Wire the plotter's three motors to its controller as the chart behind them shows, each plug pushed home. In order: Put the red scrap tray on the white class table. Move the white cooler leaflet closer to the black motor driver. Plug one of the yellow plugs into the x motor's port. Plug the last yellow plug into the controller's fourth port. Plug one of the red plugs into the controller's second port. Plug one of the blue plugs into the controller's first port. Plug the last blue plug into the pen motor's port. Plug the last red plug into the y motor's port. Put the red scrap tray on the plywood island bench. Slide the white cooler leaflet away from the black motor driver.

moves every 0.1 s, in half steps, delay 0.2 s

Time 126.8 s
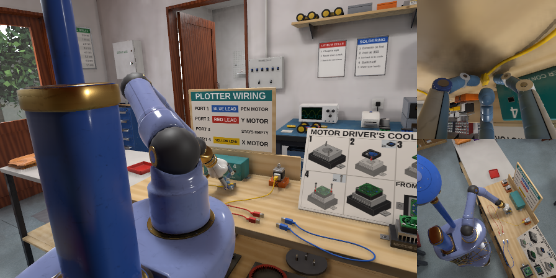C514 R517615517553578534505457590028t500478640i519512647m518490595e443505461

Ri484490492
Rt500515499i484491491
Rt500511497i485490490
Rt500518492i487488490
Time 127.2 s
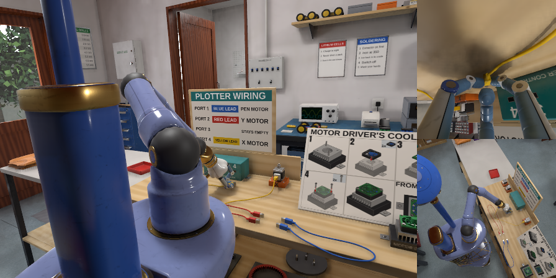C514 R517615517553578534505457590015t500488641i511508645m518490595e443505461

Rt500522487i489485490
Rt500522487
hold
Rt500516489
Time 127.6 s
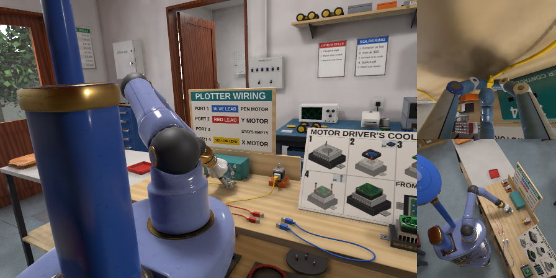C514 R517615517553578534505457590013t500494641i509514644m518490595e443505461

hold
hold
hold
hold
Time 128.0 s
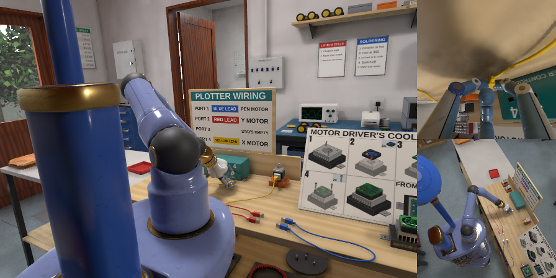C514 R517615517553578534505457590013t500496641i509516644m518490595e443505461

hold
hold
R500488500
R500478500496498499500
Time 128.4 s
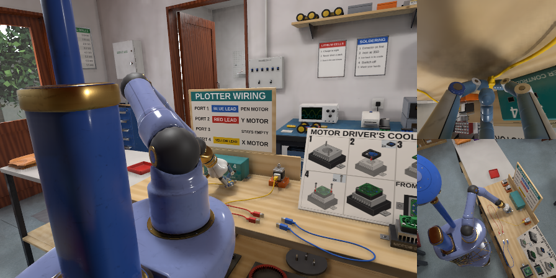C514 R517615517553578534505457590012t500496641i509516644m518490595e443505461

R500470500489494495500e566438494
R501464504477488492500e604424494
R499462510466480488500e618434496
R498470508454476485500e601462502
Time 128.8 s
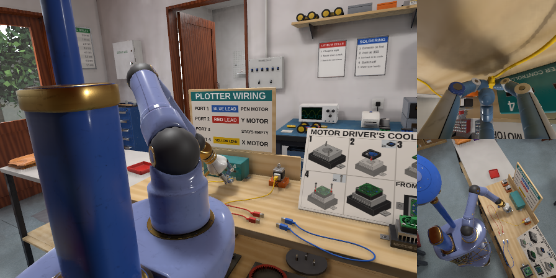C514 R517610517554578531501463593013t500496641i509516644m518490595e449498460

R495480509450474479500e568494509
R493486509448474477500
R493492509449476473500
R493496509450478469500
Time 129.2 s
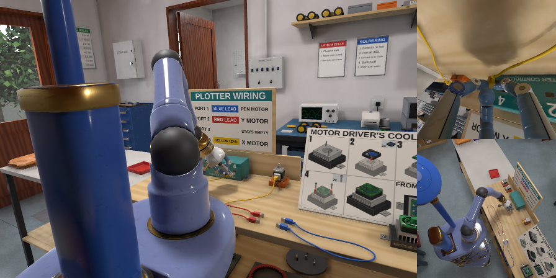C514 R516604519561578514478500598013t500496641i509516644m518490595e470491461

R493500509451480467500
R491502508452480465500
R492502506452480464500
R492502506455478460500
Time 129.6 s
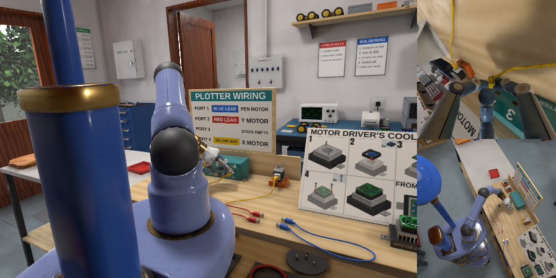C514 R515603521574567500468535588013t500496641i509516644m518490595e468498466

R492502506458478457500
R493504504459478455500
R493504504461480456500
R495506505463480456500
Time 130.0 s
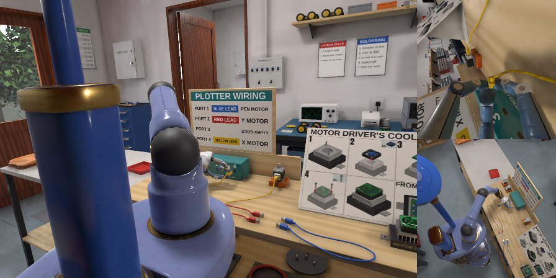C514 R514603522590542495471570565013t500496641i509516644m518490595e461513471

R497512510467482462500
R503516518475484470500
R510518522486490484500
R514518525494496492500
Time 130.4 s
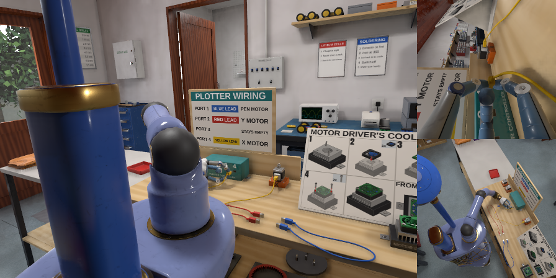C514 R514604523599515500487590541013t500496641i509516644m518490595e453529472

R513512520
R508504515
R504500507
hold
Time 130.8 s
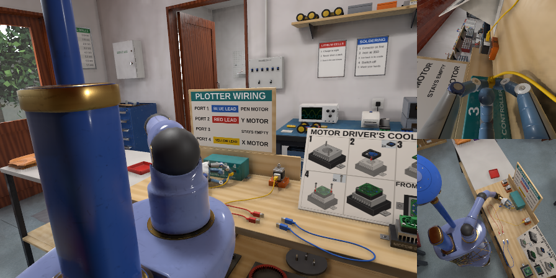C514 R517607528600509502491593536013t500496641i509516644m518490595e454539473

hold
hold
R502498501505496497500
R505500504507494496500
R505500505505496495500
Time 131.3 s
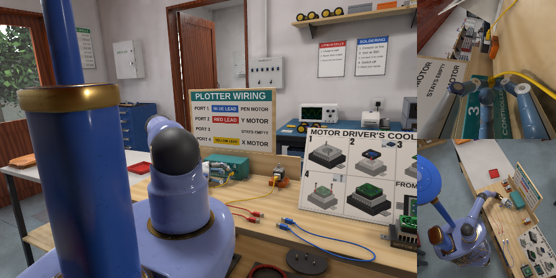C514 R517607529600509502491593537013t500496641i509516644m518490595e455540473

R505500505503498497500
R503500503
hold
hold
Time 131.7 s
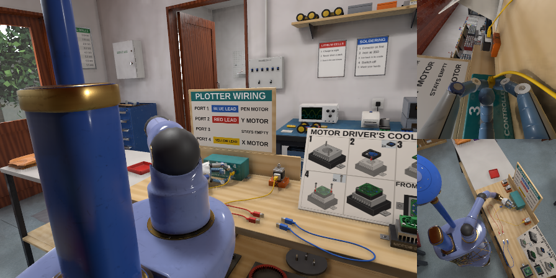C514 R518607530600506505492591540013t500496641i509516644m518490595e454541473

R501500502
R505500505
R507500506
R507500506
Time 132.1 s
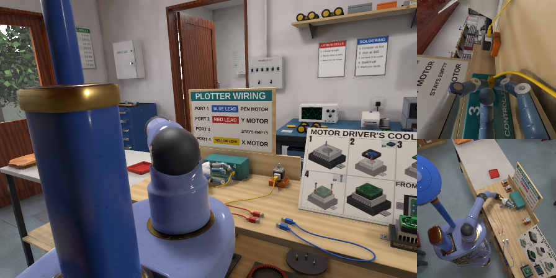C514 R518607530600506505492591540013t500496641i509516644m518490595e454542473

R506500508
R506500508
hold
hold
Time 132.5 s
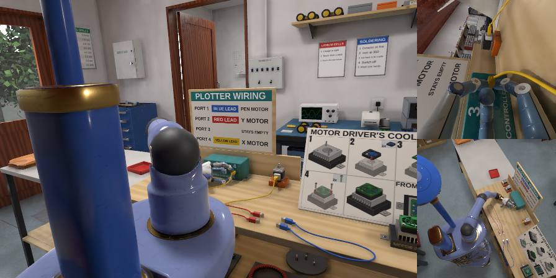C514 R519607531600506505492591540013t500496641i509516644m518490595e455543473

hold
hold
R505500504
hold
R507500504
R507500506
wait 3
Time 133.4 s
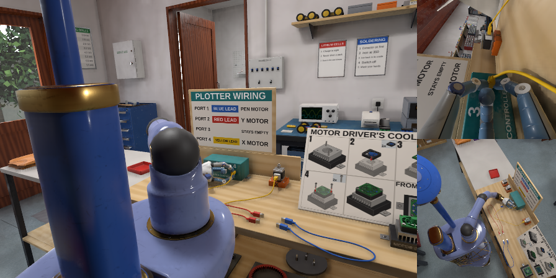C514 R520607532600506505492591540013t500496641i510516644m518490595e456543473

R507500504500490500500
R507500504499478502500
R506500502499466504500
R506500502497460503500
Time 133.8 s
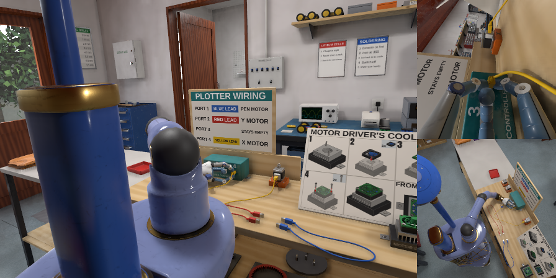C514 R520607532599506510490591540013t500496641i510516644m518490595e455542473

R504500501497462503500
R504500501497472503500
R503502503499486504500
hold
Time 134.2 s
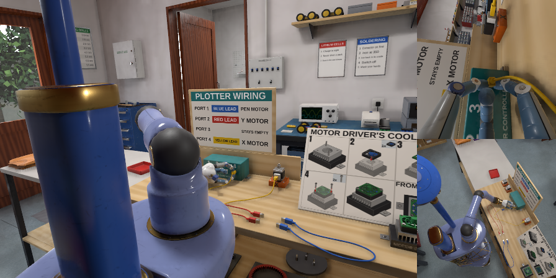C514 R520607532593509536478592533013t500496641i510516644m518490595e447531470

hold
R505500504500490500500
R505500504498478501500e495486496
R503500503497464503500
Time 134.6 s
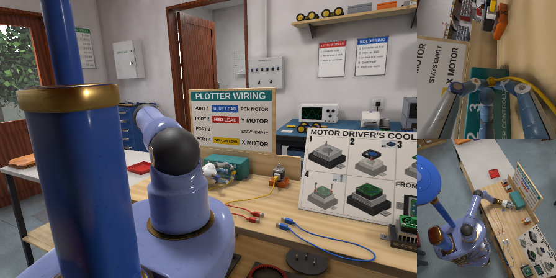C514 R520607532592510538476591533013t500496641i510516644m518490595e447530470

R503502503496458505500
R504502501496462505500
R503502503497472503500
R503502503499484502500
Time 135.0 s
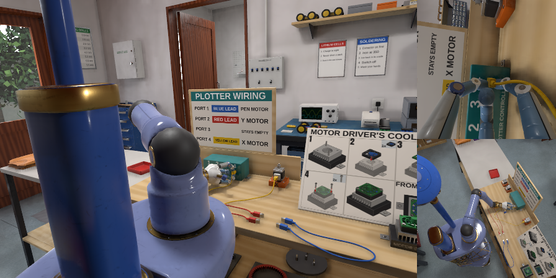C514 R520606532579512560467591524013t500496641i511516645m518490595e444527468

hold
hold
hold
Rt500498500i492487494
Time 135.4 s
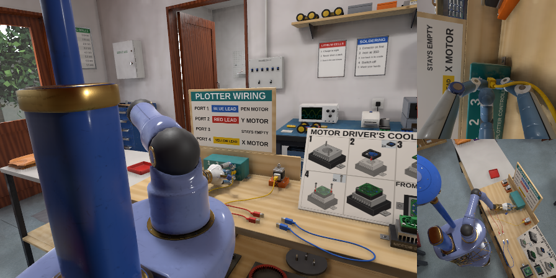C514 R520606532573513567464591521013t500496641i510516645m518490595e443526468

hold
hold
R501500502500500500500t500498500
R499498496t500499500i492490495
R497498489i495494497
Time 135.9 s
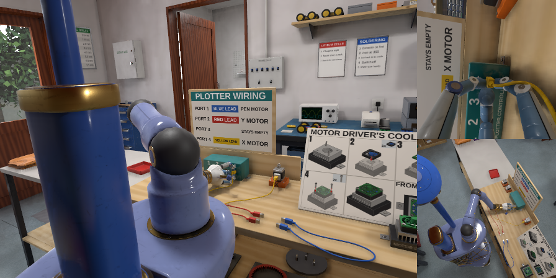C514 R520607532573514567464591520014t500492641i511513644m518490595e443526468

R495498482
R490500476t500503499
R490500476
R491500481
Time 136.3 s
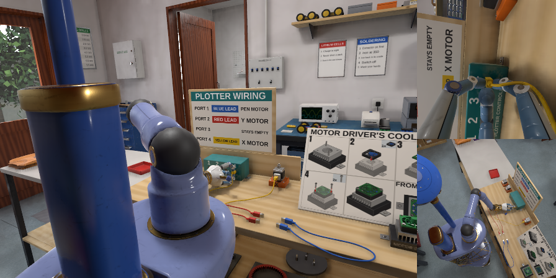C514 R519607530573514567464591521015t500490642i509513644m518490595e443526468

R494500486i498496498
Rt500503499
Rt500502499
hold
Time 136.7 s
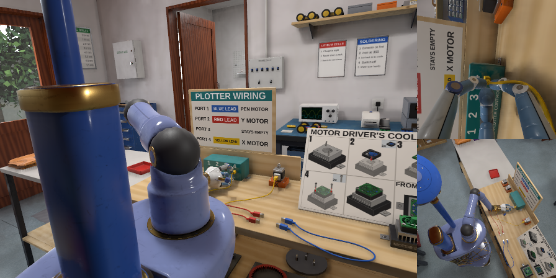C514 R518607527573514567464591521011t500493641i507511643m518490595e441526467

Rt500505496
R501500498
R500500500t500504496i499497499
hold
Rt500503496
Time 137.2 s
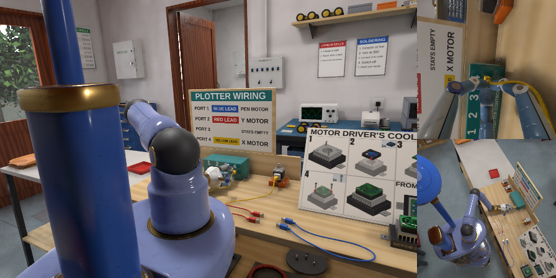C514 R518607527573514567464591521011t500494640i507512643m518490595e441526467

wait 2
Rt500502501i493489497
Rt500504500i489486490
Rt500507498
Rt500510494
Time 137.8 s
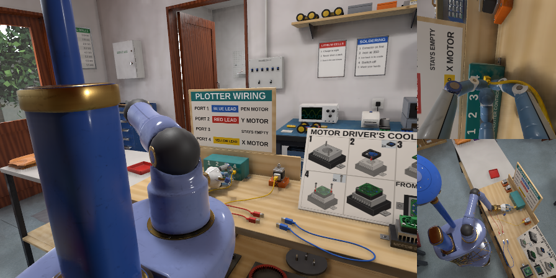C514 R518607527573514567464591520010t500494639i506510644m518490595e441526467

Rt500512492
hold
hold
hold
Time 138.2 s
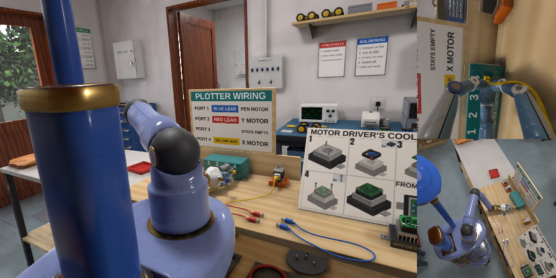C514 R518607527573514567464591521009t500494640i505511642m518490595e441526467

hold
R501500504
R502500509
R504500514
R507500519
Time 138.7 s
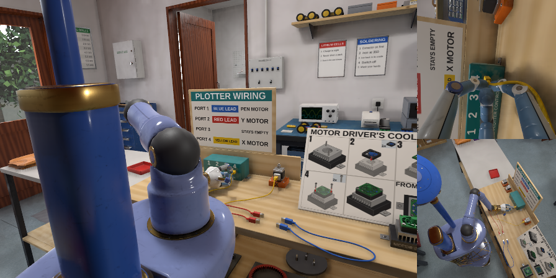C514 R518607527573514567464591520009t500495640i505511642m518490595e441526467

R510500522t500500501
R512498522t500502499
R513498527t500504497
R515498527t500506495
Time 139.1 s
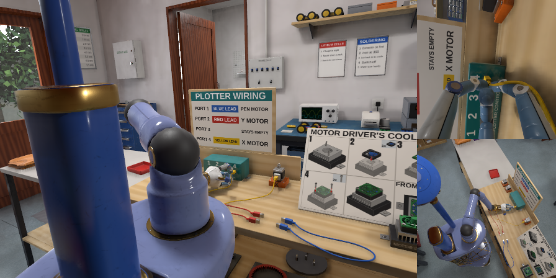C514 R518607528574514566464591520010t500494639i504511640m518490595e442526467

R515498527t500509494
Rt500511492
hold
hold
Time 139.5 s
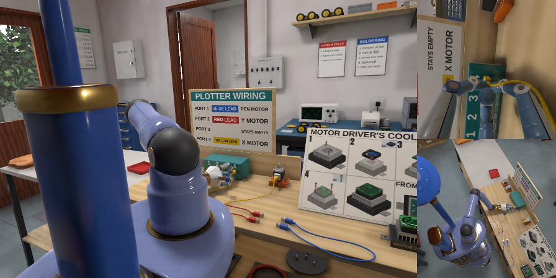C514 R518607528574515566464591520010t500494637i505512639m518490595e442526467

R509498521
R506498514
R502498507
R498498501
R495498496t500502503
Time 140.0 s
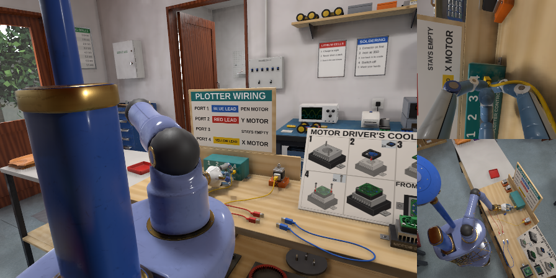C514 R518607528573515566464591520010t500494637i504512639m518490595e442525467

R493498494t500505501
R495500495t500508500
Rt500511495i495490494
Rt500507496i496492495
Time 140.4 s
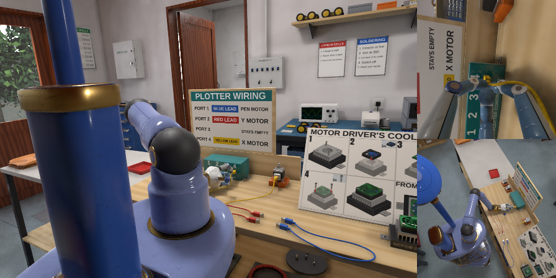C514 R517607527573514567464591520005t500494641i499505637m518490595e441525467

Rt500502498
Rt500491500i506497505
Rt500488501i518504509
Rt500488501i517505509
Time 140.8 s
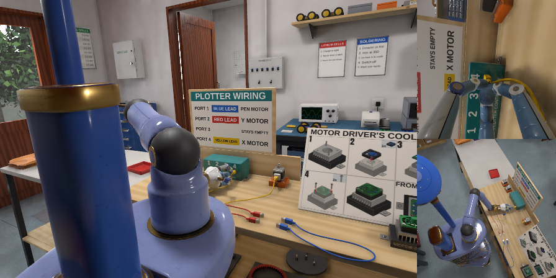C514 R517607527573514567464591520005t500494642i498504636m518490595e441526467

Rt500489500i517505507
Rt500493499i519504507
Rt500497498i521503506
Rt500500498i521503505
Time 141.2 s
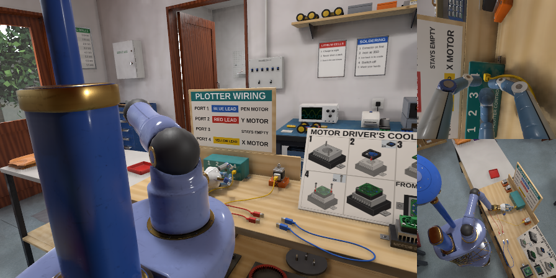C514 R517607527573514567464591520021t500479642i511508644m518490595e441525467

Ri513503502
Ri498502498
Ri493501498
Ri494500498
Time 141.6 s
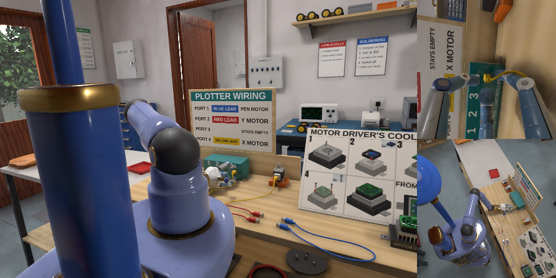C514 R517607527573514567464591521033t500478640i528511649m518490595e441525467

Ri496500499
hold
hold
R495498503501506504500
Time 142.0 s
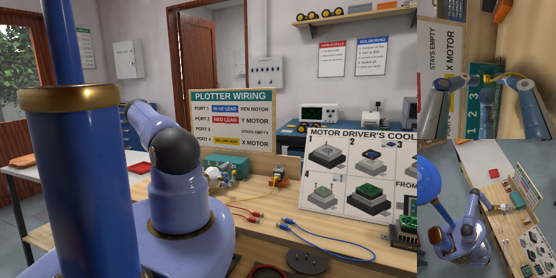C514 R517607527573514567464591520029t500478640i521512647m518490595e441526467

R488496505504514509500
R481494509506526514500
R474494511509536521500
R473488513509544526500i499499500
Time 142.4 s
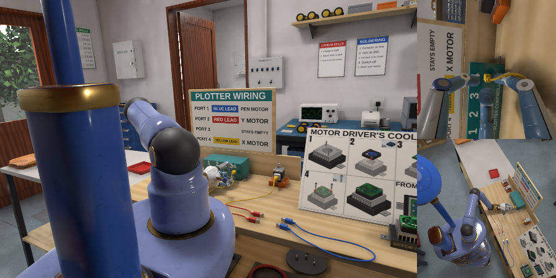C514 R516607527577516562462589525028t500478640i521512647m518490595e441523466

R478482512507550527500
R482480512506552529500
R485478510506550529500
R487478509505548526500
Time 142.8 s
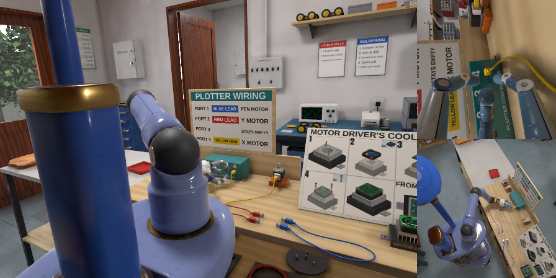C514 R511605529588526540458581541028t500478640i520511647m518490595e445517467

R490480507504544524500
R495486505503534518500
R498490501503522511500
hold
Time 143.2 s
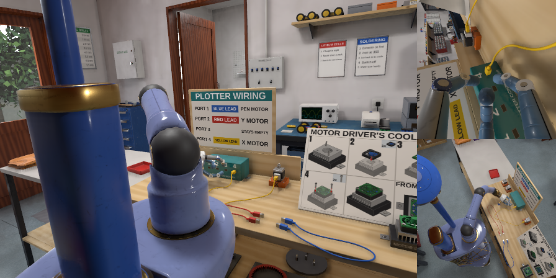C514 R507601531590542510460571558028t500478640i520511647m518490595e455515470

hold
hold
R502492499502502501500
R504484493505506504500
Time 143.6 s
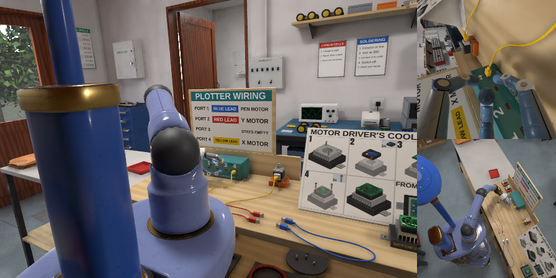C514 R507600531588547502463568563028t500478640i520511647m518490595e457515471

R508478479515514513500
R513476468523522521500
R518476457530530527500
R520480452535536531500
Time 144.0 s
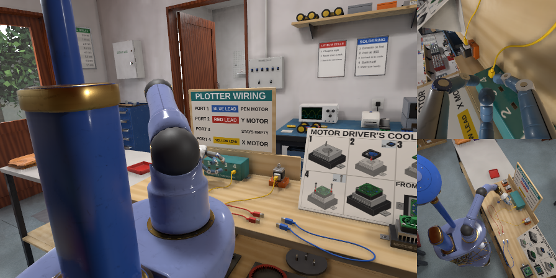C514 R508597528586552499464561570028t500478640i520511647m518490595e459511469

R521482450536538533500
R521482448538538534500
R521484448539538530500
R520484445541538524500
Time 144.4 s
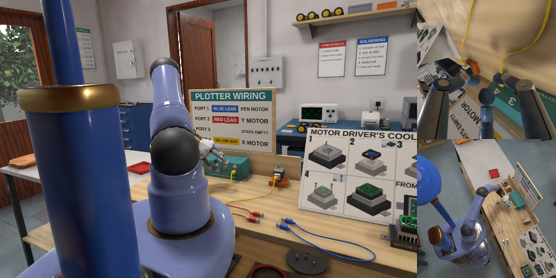C514 R512593516569572495476529593028t500478640i520511647m518490595e468491461

R517486447543536516500
R517490447545536511500
R515492446547538509500
R515490446547540509500
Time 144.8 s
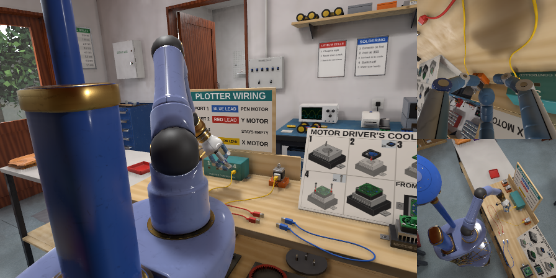C514 R515591506559581502497500600028t500478640i520511647m518490595e471481453

R514490444544542506500
R514490442539544503500
R516490438525548499500
R517490434516554496500
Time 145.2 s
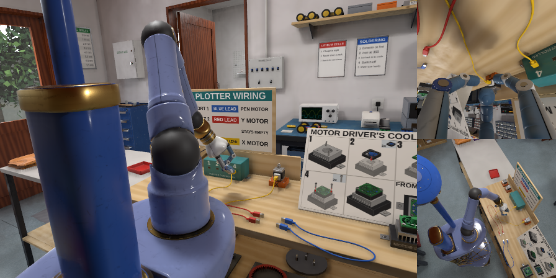C514 R518589495557581512527468591028t500478640i520511647m518490595e467473444

R519490433509558492500
R516490438504554493500
R514492452500542494500
R509496469499528496500
